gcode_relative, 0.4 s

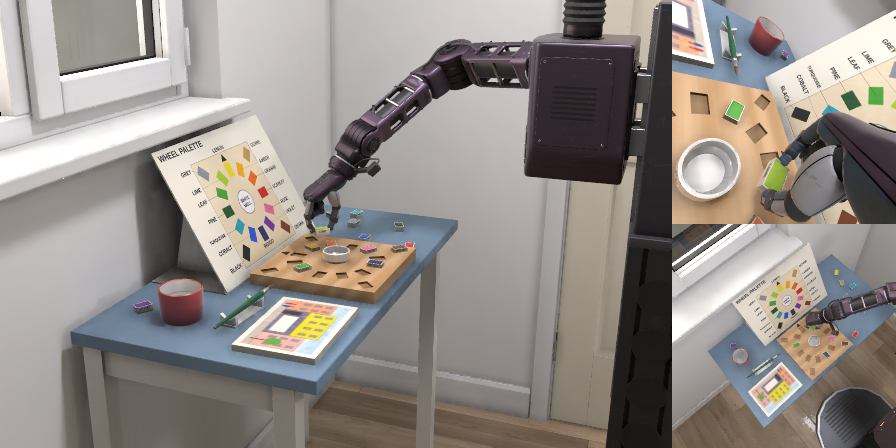R 549 -85 83, 0 0 -100, 73 69 0, 16, tips 13 20 104, 13 59 105, 5 38 53, -8 35 48, -18 34 43. Base. Camera -99 1393 623, 36 -88 -31, -92 -38 -1

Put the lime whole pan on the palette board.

G91 G1 X22.4 Y58.4 Z-26.1 A0.2 B0.2 C-9.0 S0.6
